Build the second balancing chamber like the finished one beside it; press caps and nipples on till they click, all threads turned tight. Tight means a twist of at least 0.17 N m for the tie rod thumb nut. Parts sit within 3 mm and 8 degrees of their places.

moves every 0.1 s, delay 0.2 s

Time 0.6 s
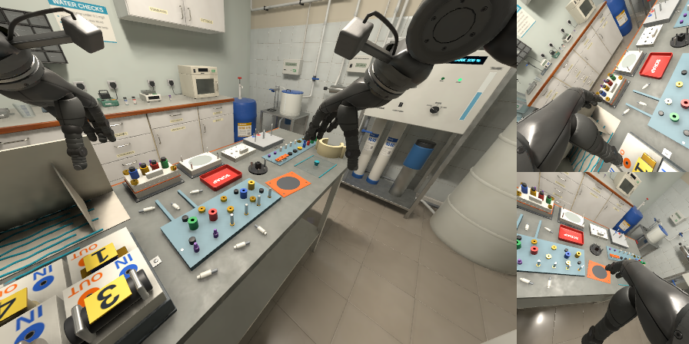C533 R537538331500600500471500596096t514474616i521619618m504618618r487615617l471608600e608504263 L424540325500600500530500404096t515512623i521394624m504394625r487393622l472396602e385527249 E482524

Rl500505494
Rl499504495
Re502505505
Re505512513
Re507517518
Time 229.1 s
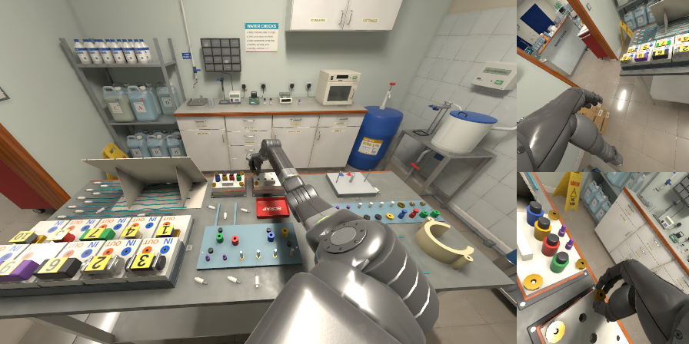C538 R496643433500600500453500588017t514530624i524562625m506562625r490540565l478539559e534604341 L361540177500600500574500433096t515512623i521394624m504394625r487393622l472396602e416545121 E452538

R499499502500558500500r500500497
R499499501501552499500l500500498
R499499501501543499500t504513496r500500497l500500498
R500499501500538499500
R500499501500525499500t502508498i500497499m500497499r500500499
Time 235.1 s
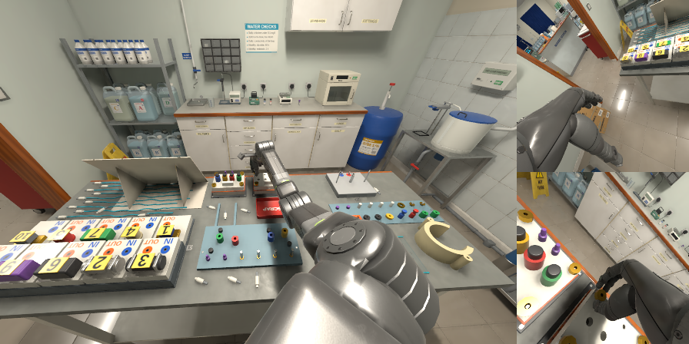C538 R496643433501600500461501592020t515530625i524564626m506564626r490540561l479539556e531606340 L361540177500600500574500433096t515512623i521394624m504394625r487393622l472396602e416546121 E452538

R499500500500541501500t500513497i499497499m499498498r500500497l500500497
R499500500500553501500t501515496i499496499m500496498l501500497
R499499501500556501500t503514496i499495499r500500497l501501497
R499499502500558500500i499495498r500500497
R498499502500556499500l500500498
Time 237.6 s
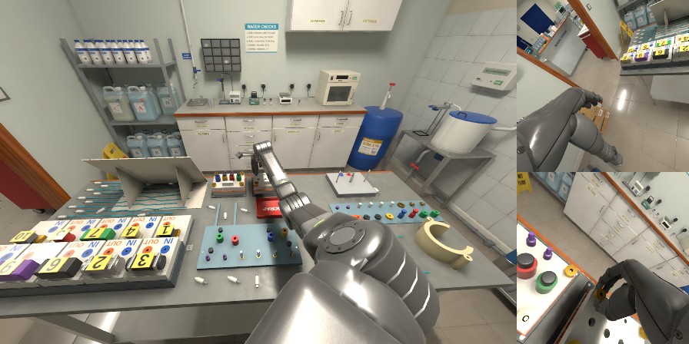C538 R497643434500600500493500600015t514532624i524562625m507563625r491540563l479540557e528608338 L361540177500600500574500433096t515512623i521394624m504394625r487393622l472396602e416546121 E452538

R500499501500541499500t504513496m500495498r500500497l501501498
R500499501500537499500
R501499501500521499500t502507498i499497499m500497499r500500499l500500499
R501499501500494499500t499500500i500501500m499500500r500500501l500499501
R501499501500474500500t500499500m500501500
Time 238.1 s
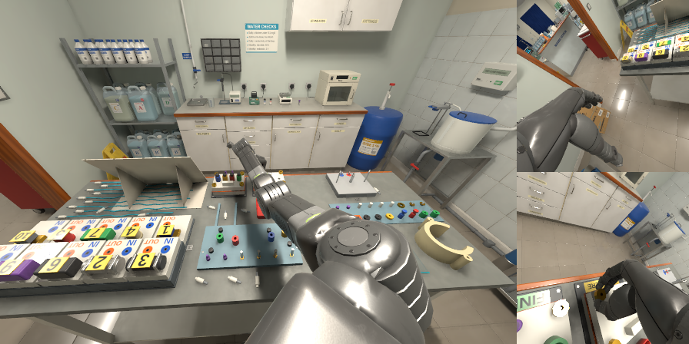C538 R497643434499600500569500572015t514532624i524561624m506562624r491540559l479540554e510596342 L361540177500600500574500433096t515512623i521394624m504394625r487393622l472396602e416546121 E452538

R501499500500465500500t500499500i500502500m500502500
R502500500500455500500t500498500i500502500m500502500r500500501
R502500500500447500500i500502500m500502500
R501500500500443500500m500501500
R500500501500443500500t501504500i500499501m501498501r499500505l500500505
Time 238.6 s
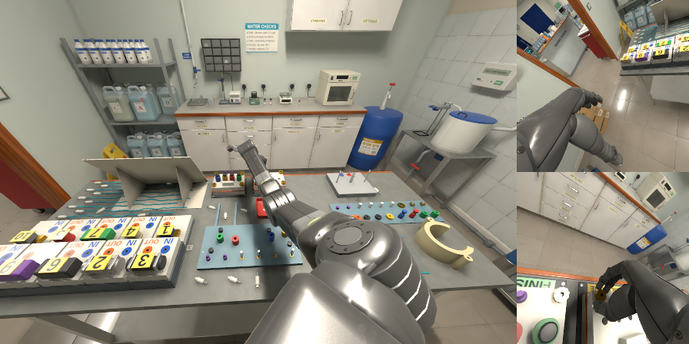C538 R497643434500600500533500594020t514529624i524563625m505564624r491540560l479539555e519606338 L361540177500600500574500433096t515512623i521394624m504394625r487393622l472396602e416546121 E452538

R501500501499445501500i500498501m501497501
R500499501499451501500t501501500i500497501m501496501e517474517
R500499501500485501500t501504499i500500499m500500499l500500501e506492506
R501499501500525501500t501510497i499498498m500499498r500501499l500500498
R500500499500548501500t501514496i499497498m500497498r500500497
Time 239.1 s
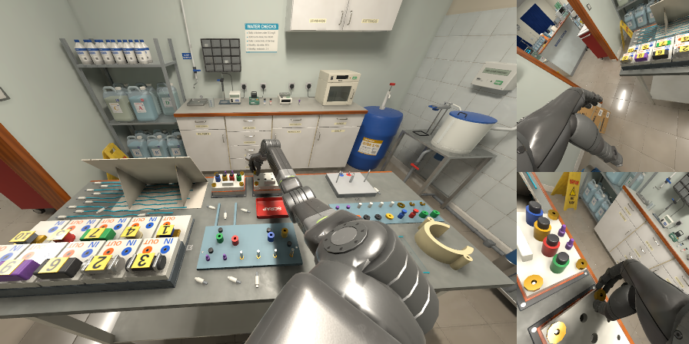C538 R496643434501600500440501580018t515530625i524563626m506563626r490540565l479539560e533602342 L361540177500600500574500433096t515512623i521394624m504394625r487393622l472396602e416546121 E452538

R499500500500555500500t502514496i499495499l501500497
R498500501500557500500i499494499m500497499r500500497l501501497
R498499501500558500500t504513496m500496498r500500497
R499499501500553500500i499494498l501501498
R499499502500544499500r500500497l500500498
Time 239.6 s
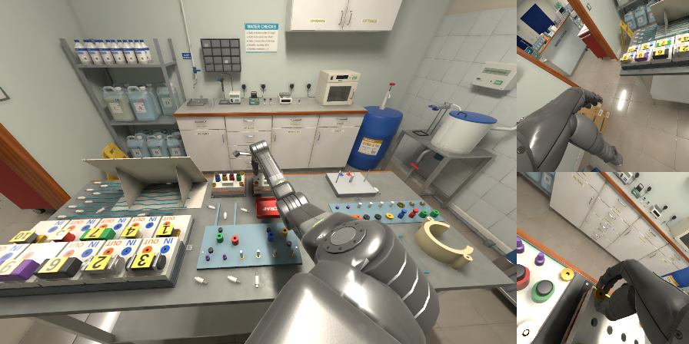C538 R497642434500600500507500600015t513532624i523563625m506561624r490540562l479540557e526607338 L361540177500600500574500433096t515512623i521394624m504394625r487393622l472396602e416546121 E452538

R499499502500537499500m499497499l500500498
R499499501500527499500t503509498i500497499m500498500
R500499501500503500500t501502500i500499500m500499500r500500501l500500501
R500499501500479500500t500499500i500501500m501500500
R500499501500467500500t501499500i500501500m500501499
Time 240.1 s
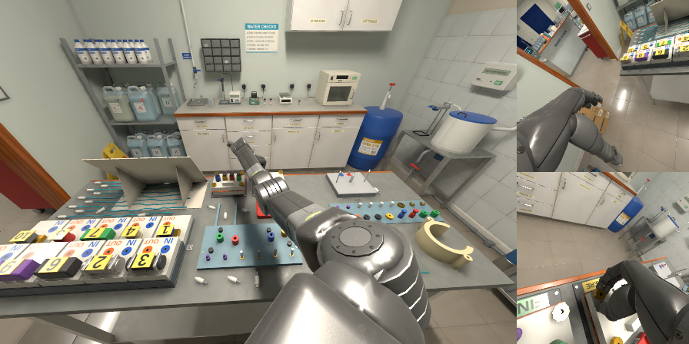C538 R497643434500600500572500569015t513532624i523562625m506561624r490540559l479540553e509594343 L361540177500600500574500433096t515512623i521394624m504394625r487393622l472396602e416546121 E452538

R500500501500459500500t501498500i500502500m500503500r500500501
R500500501500450500500
R501500500500443500500i500501500m500501500
R501499500500441500500t502501500m500501501r500500506l501499505
R501499501500444501500i500497500m500497501
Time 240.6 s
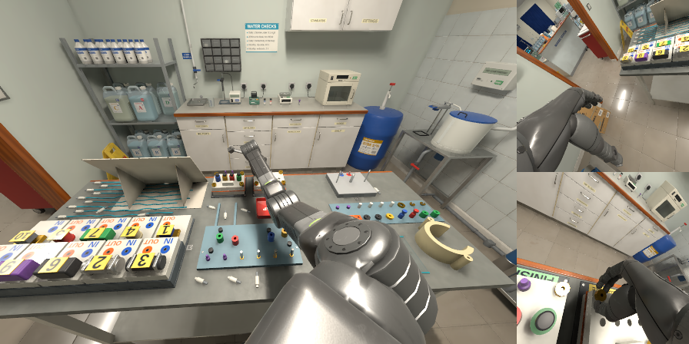C538 R496643434500600500520500598020t513529624i523565625m506564624r490540561l478540555e522607338 L361540177500600500574500433096t515512623i521394624m504394625r487393622l472396602e416545121 E452538

R501500501500446501500t501501500
R501499501500473501500i500497501l500500501
R501499500500515501500t500506499i500501500m500500499r500500499
R500501499499544500500t500512497i500499499m500498499r500500497l500500497
R499500500499554500500
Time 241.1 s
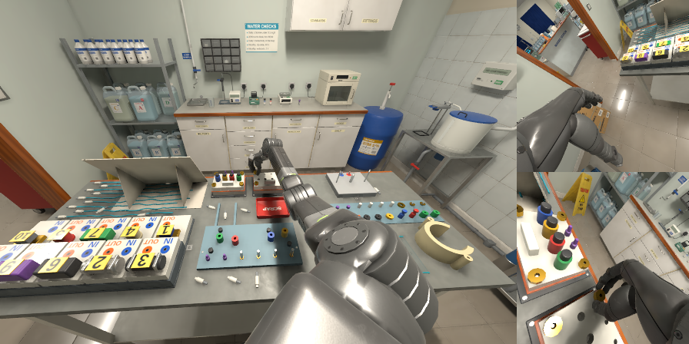C538 R496642434500600501438500578019t516528625i523562625m506562625r490540566l479539560e533602342 L361540177500600500574500433096t515512623i521394624m504394625r487393622l472396602e416546121 E452538

R499499501500558500500t502511497i499496499m500496498r500500497l501500497
R499499501501559500500t503511497i499495499m500495498r500500497l501501497
R499499501501555499500r500500497
R500499501500546499500t504513496i499494498m499494498r500500497l500500498
R500499501500538499500r500500497l500500498
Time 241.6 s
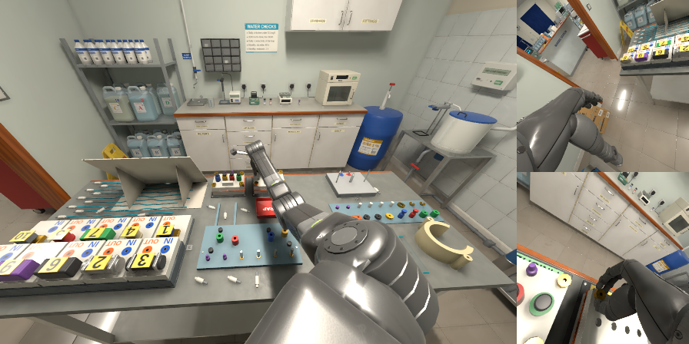C538 R497643434499600500523500597015t514532624i524562625m506562624r490540562l479539556e522607338 L361540177500600500574500433096t515512623i521394624m504394625r487393622l472396602e416546121 E452538

R500499501500533499500l500500498
R500499501500521500500
Rr500501498l500501498
hold
hold
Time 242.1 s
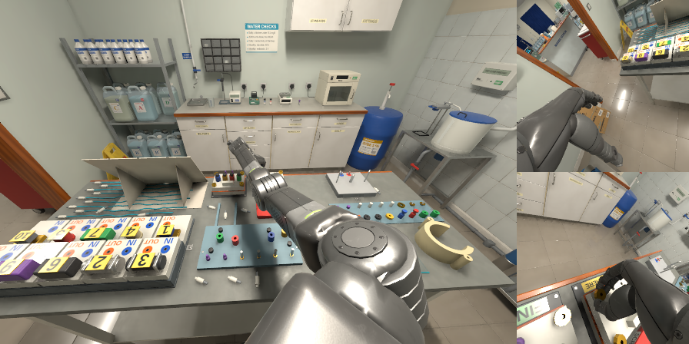C538 R497643434500600500577500564014t514532624i523562625m505561624r490540558l479540553e508591344 L361540177500600500574500433096t515512623i521394624m504394625r487393622l472396602e416546121 E452538

R501499501499493499500t502507498i500497499m500497499
R501500501499485499500t499500500i500499500m500500501r500499501l500499501
R501500501500472500500t500499500i500501500m500501500
R500500501500460500500t500499500i500502500m500502500
R501500500500452500500t500499500i500503500m500502500
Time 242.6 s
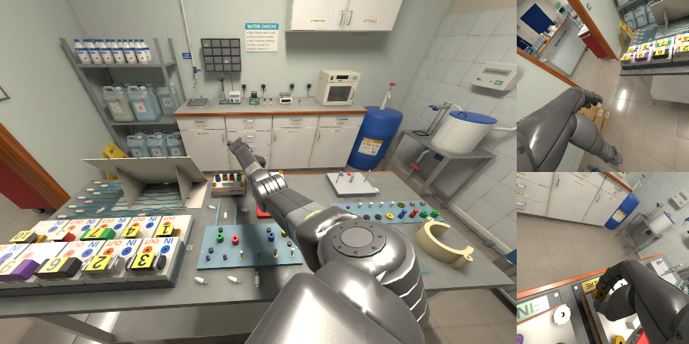C538 R497643434500600500571500570016t515531624i524562625m505561625r491540557l478541551e510595343 L361540177500600500574500433096t515512623i521394624m504394625r487393622l472396602e416546121 E452538

R501500501499448500500i500502500
R501500501499446500500i499500500m500501500
R501499501500446501500t501501500i500501501m501500500r500500504l501499504
R501499500500447501500t501503500i500497501m501497500r499501508l501499507
R501500500500449501500t501501500
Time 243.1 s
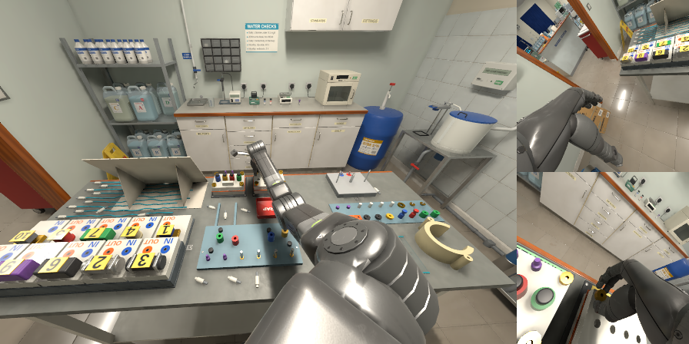C538 R496643434501600499495501600020t514529624i523564625m505564625r491540558l478540552e526608338 L361540177500600500574500433096t515512623i521394624m504394625r487393622l472396602e416546121 E452538

R500499501500476501500t500504499i500499499m500499499
R500499501500516501500t500510497i500498498m500498498r500500499l500501499e490509493
R499500500499545501500t501513496i499497498m500497498r500500497l500500497
R499499500500556501500
R499499501500559500500t503513497i499496499m500496499r500500497l501500498
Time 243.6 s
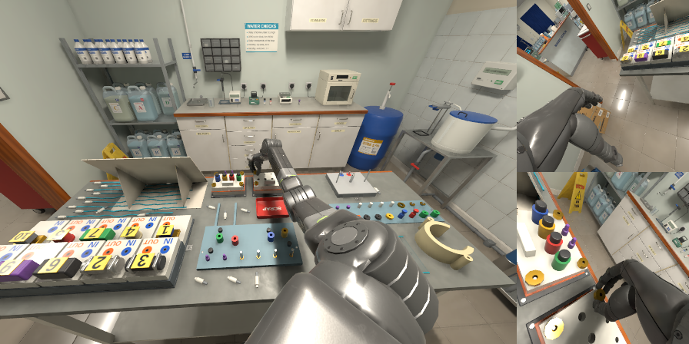C538 R497643433501600500447500585017t515530624i524563625m506562624r490540565l479539559e531605340 L361540177500600500574500433096t515512623i521394624m504394625r487393622l472396602e416546121 E452538

R499499501500559499500t503512497r500500497l501501498
R499499502500553499500l501501498
R499499502501545499500i499495498m500495498r500501497l500500498
R500499502501538499500i499495499l500500498
R500499502500530499500t502510497i500497499m500497499r500500498
